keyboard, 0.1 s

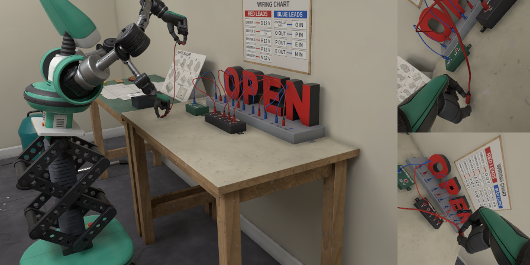R -83 182 1822, 22 88 -42, 87 1 49, 1, tips 15 36 123, 16 58 125, 6 45 63, -10 43 56, -22 42 51. L -220 559 2038, -13 97 21, -86 -1 -50, 11, tips 15 -28 124, 15 -65 125, 7 -43 74, -10 -40 66, -21 -39 59. Base. Camera 578, -2 31 95, 100 6 0

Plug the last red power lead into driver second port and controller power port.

R> x1 L> d1 f1 i1 q3
